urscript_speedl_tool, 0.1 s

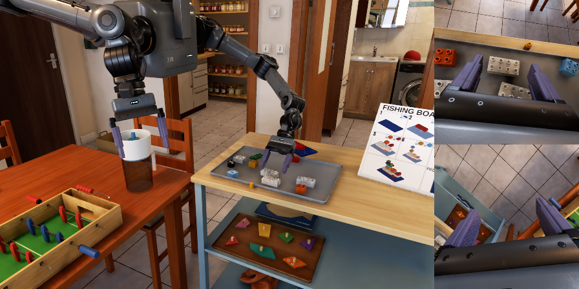R -180 283 678, 18 95 -25, -92 8 -38, 94. L 203 528 1050, -41 65 -64, -84 0 54, 77. Base. Camera 591, -1 38 93, 100 2 0

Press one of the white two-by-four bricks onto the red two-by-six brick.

speedl(in_tool([0.000, 0.000, 0.000, 0.00, 0.00, 0.00]), a=5) # right
rq_move(0) # right
speedl(in_tool([-0.010, -0.002, 0.035, 0.00, 0.00, 0.00]), a=5) # left
rq_move(47) # left
set_base([0.000, 0.000, 0.00])
